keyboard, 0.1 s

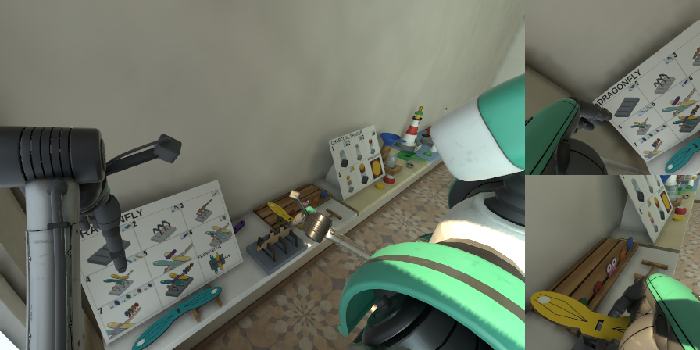R 132 571 641, -48 76 44, 66 -3 75, 13, tips 15 28 124, 15 68 125, 6 45 62, -10 43 56, -22 41 51. L -227 294 274, 0 100 0, 63 0 -77, 96, tips 15 12 123, 21 -106 124, 4 -106 125, -13 -107 122, -28 -104 102. Base. Camera 1498, 2 51 86, 100 -4 0

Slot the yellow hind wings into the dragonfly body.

R> a8 f1 s7 e3 x13
